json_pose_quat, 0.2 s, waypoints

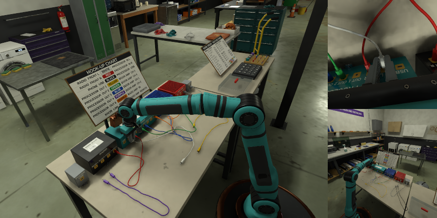R 814 15 47, 9 -3 -100, 31 95 0, 12. Base. Camera 362 739 815, 27 -78 -57, -96 -29 -5
{"arm": {"position": [0.814, 0.015, 0.047], "rotation": [0.046, 0.159, 0.986, -0.008], "gripper": 0.012}, "base": [0.000, 0.000, 0.000]}

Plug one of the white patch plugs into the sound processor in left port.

{"arm": {"position": [0.829, 0.011, 0.047], "rotation": [0.051, 0.159, 0.986, -0.006], "gripper": 0.000}}
